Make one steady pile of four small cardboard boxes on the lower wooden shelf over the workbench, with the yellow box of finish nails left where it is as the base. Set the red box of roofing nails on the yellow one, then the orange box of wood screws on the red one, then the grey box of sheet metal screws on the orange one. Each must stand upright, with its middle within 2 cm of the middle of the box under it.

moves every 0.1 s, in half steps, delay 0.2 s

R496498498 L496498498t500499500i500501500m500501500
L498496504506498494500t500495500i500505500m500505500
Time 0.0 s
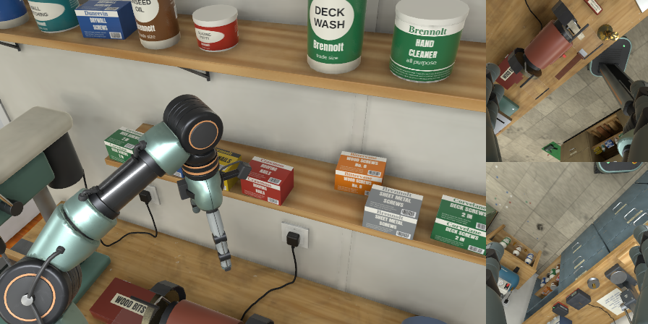C539 R560652151500600500466500594126t500425646i512574647m488574647e489629142 L475648384500600500534500406126t500575645i512426647m488426647e418627344

L503494516513492483500i500505500m500505500
L509490528525484473500t500495500i500505500m500505500
R496498500 L512486541538478464500t500496500i500504500m500504500
L516482551548470456500t500497501i500502501m500502501
L523480559554464451500t500486503i500511502m500511502
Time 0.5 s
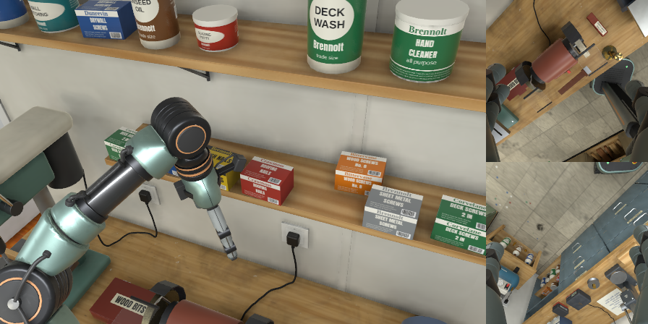C539 R560652151500600500466500594126t500425646i512574647m488574647e489629141 L477647389513598514542507410120t500569646i512432647m488432647e413628343

L527478561552460449500t500498501i500503501m500503501
L531478563547458446500t500488502i500510502m500510502
L531478557540462448500t500505498i500496499m500496499
L526480549530468453500t500496500i500503500m500503500
L520484539520476459500t500508498i500494498m500494498
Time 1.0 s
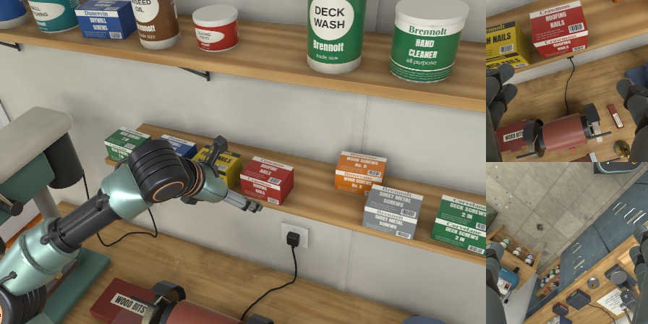C539 R560652151500600500466500594126t500425646i512574647m488574647e489629142 L485641406538568562576516437101t500559648i512441649m488441649e398638346

L513488527513484469500t500506498
L507492516507490482500
L500494504504496492500
hold
hold
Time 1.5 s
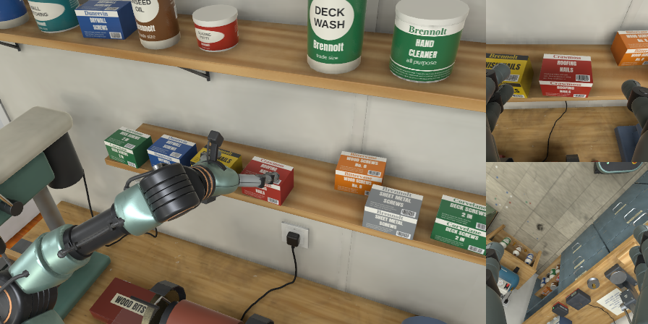C539 R560652151500600500466500594126t500425646i512574647m488574647e489629142 L489637415542547577588500452114t500566646i512436647m488436647e396646353

hold
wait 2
L496500500
L494498498
L496498498
hold
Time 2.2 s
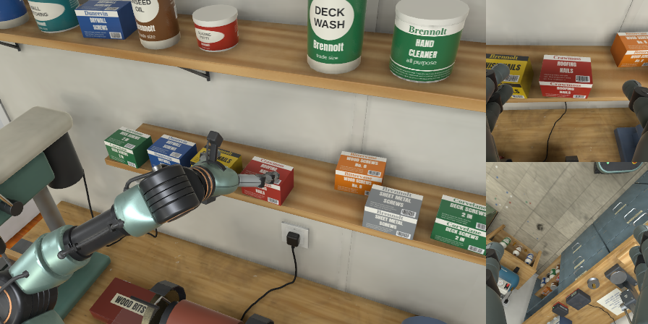C539 R560652151500600500466500594126t500425646i512574647m488574647e489629142 L489637414542547577588500452114t500567645i512435647m488435647e396647353

hold
R498500498 L498500498
R498510498e500512500 L498510498e500512500
R498528498e500530500 L496526500e500528498
R498542498e500542500 L498540500e500542498
R498546498e500546498 L498546500e500546502
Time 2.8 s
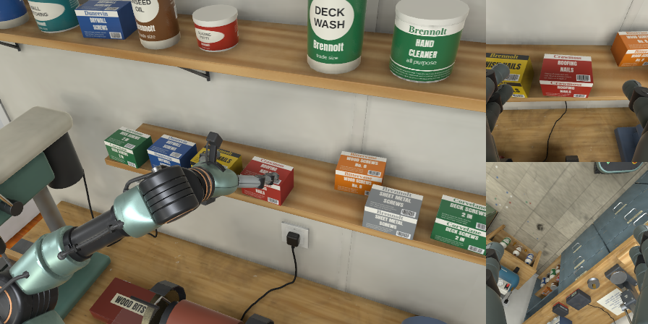C539 R560653151500600500466500594126t500425646i512574647m488574647e489630141 L489638414542547577588500452114t500567645i512435647m488435647e396648354

R498542500e500542500 L498542498e500542500
R498532500e500536502 L496532498e500532496
R498514498e500518504 L496514498e500514494
hold
hold
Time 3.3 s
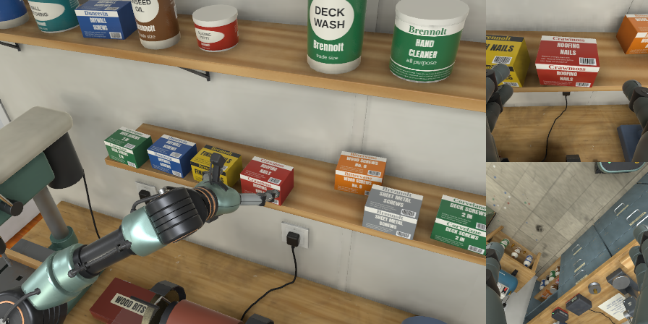C539 R560664151500600500466500594126t500425646i512574647m488574647e489641141 L489649414542547577588500452114t500567645i512435647m488435647e396659354

hold
hold
L507510514t500501500i500498500m500498500
L518520531
L524528545500502500500
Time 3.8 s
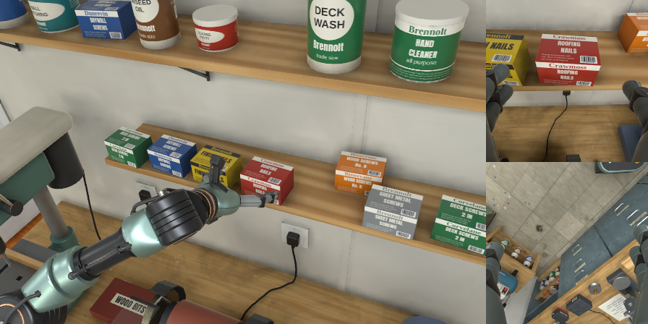C539 R560664151500600500466500594126t500425646i512574647m488574647e489641142 L489649414542547577588500452114t500567645i512435647m488435647e396660353

L526532547
L526534545
L522532541
L520528537
L518524533
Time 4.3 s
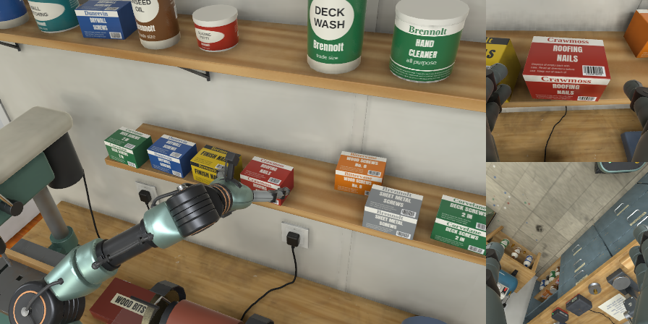C539 R560664151500600500466500594126t500425646i512574647m488574647e489641142 L495657425543547577587500451118t500568645i512433647m488433647e401664361

L513520527
L511518521
L505510512
L500502504
hold
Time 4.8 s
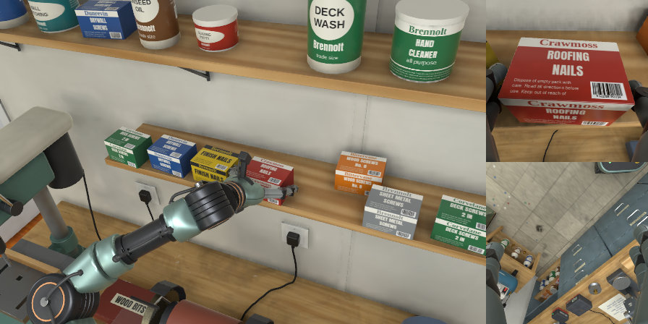C539 R560664151500600500466500594126t500425646i512574647m488574647e489641142 L500664434543547577587500451118t500568645i512433647m488433647e406667365

Lt500494500i500504500m500504500
Lt500487500i500511500m500511500
Lt500488500i500511500m500511500
Lt500492500i500511500m500511500
Lt500501501i500499500m500499500
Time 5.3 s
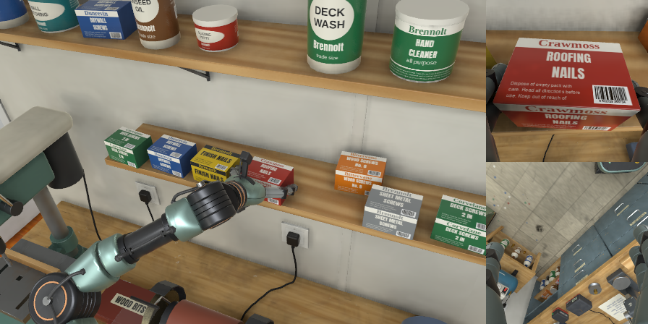C539 R560664151500600500466500594126t500425646i512574647m488574647e489641142 L500665435543547577587500451107t500562645i512438647m488438647e406667365

Lt500493502i500508501m500508501
Lt500477502i500518501m500518501
Lt500466499i500527500m500527500
hold
Lt500464496i500531498m500531498
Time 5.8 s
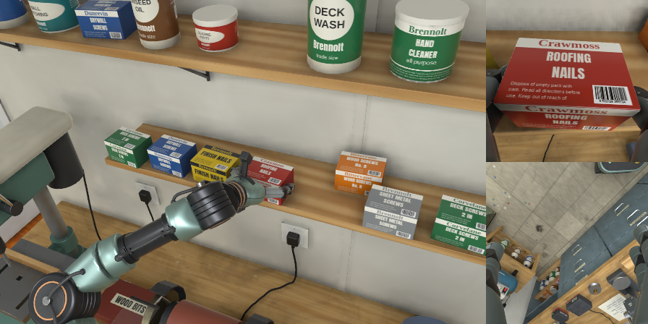C539 R560664151500600500466500594126t500425646i512574647m488574647e489641142 L500665435543547577587500451095t500557647i512444647m488444647e406667365

hold
Lt500465496
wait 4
L496496496
hold
hold
hold
L498476498
L496452498
L496424496500500498500
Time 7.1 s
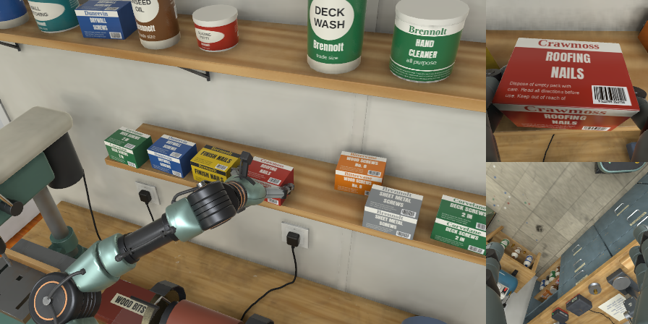C539 R560664151500600500466500594126t500425646i512574647m488574647e489641142 L500665435543547577587500451094t500555646i512445647m488445647e406667365

L490408494
R498500494 L468416506
L441438523
L420468538
L410488544
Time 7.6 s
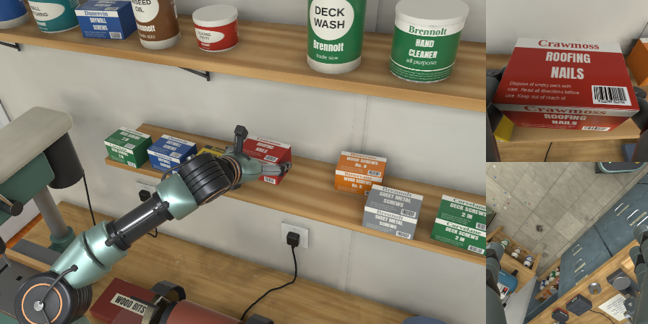C539 R560664150500600500466500594126t500425646i512574647m488574647e489641142 L498648436543547577587500451094t500555646i512445647m488445647e409652355

L410498544
L418498538
L439496525
L459494514502500500500
L478494503
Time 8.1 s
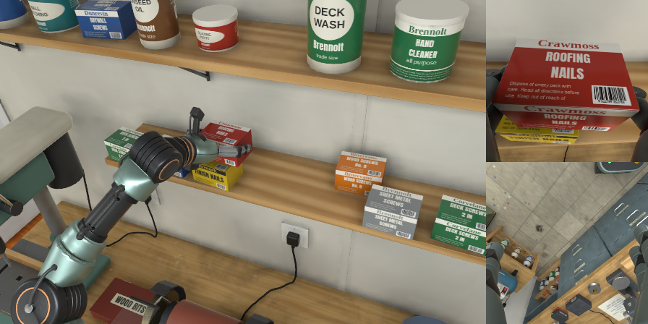C539 R560664151500600500466500594126t500425646i512574647m488574647e489641142 L476645447544547576587499451094t500555646i512445647m488445647e402663360

hold
hold
hold
hold
L496494492
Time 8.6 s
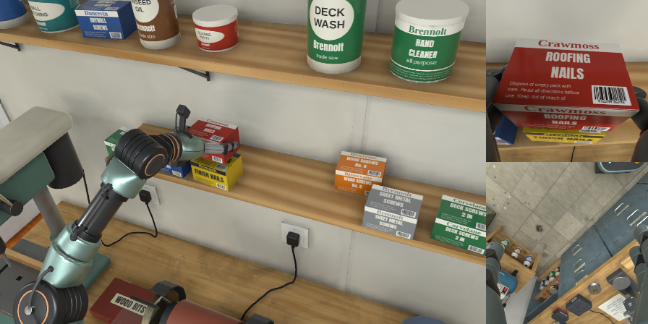C539 R560664151500600500466500594126t500425646i512574647m488574647e489641142 L471644450544547577587499451094t500555646i512445647m488445647e401667362

L496492492
hold
L498494494
hold
hold
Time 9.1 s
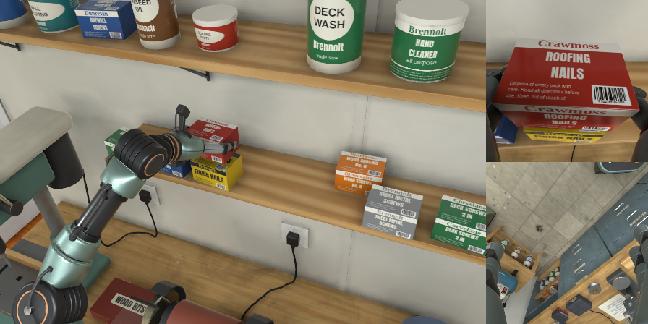C539 R560664151500600500466500594126t500425646i512574647m488574647e489641142 L471644449544547577587499451094t500555646i512445647m488445647e400666361

L498498494
L498502496
L498504496
L496506496
L498506496
L498506496
